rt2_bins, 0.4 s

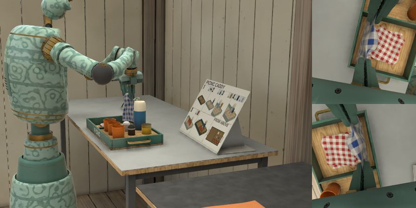R 427 -255 180, 9 18 -98, 100 0 9, 3. L 423 -158 182, 8 -28 -96, -100 -4 -8, 3. Base. Camera -256 -2318 556, 36 91 -19, 93 -37 0

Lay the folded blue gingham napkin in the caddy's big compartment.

0 129 128 121 128 128 128 245 129 128 121 128 128 128 251 128 128 128
